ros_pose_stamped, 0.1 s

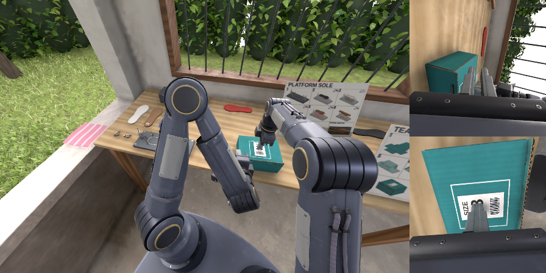R 543 33 91, 0 0 -100, -93 -38 0, 0. L 416 101 134, 86 37 -34, 32 13 94, 10. Base. Head 31 48. Camera 41 41 637, 58 34 -74, 51 -86 0
right_pose: {position: {x: 0.5431, y: 0.0330, z: 0.0914}, orientation: {x: -0.830, y: 0.557, z: 0.000, w: 0.000}}
right_gripper: {position: 0.0000}
left_pose: {position: {x: 0.4163, y: 0.1013, z: 0.1338}, orientation: {x: 0.453, y: 0.683, z: 0.479, w: 0.316}}
left_gripper: {position: 0.0102}
base: {forward: 0.0000, left: 0.0000, turn_left: 0.000}
head: {pan: 0.533, tilt: 0.835}

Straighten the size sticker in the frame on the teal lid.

right_pose: {position: {x: 0.5337, y: 0.0295, z: 0.0985}, orientation: {x: -0.830, y: 0.557, z: 0.000, w: 0.000}}
right_gripper: {position: 0.0003}
left_pose: {position: {x: 0.4165, y: 0.1010, z: 0.1338}, orientation: {x: 0.453, y: 0.683, z: 0.479, w: 0.316}}
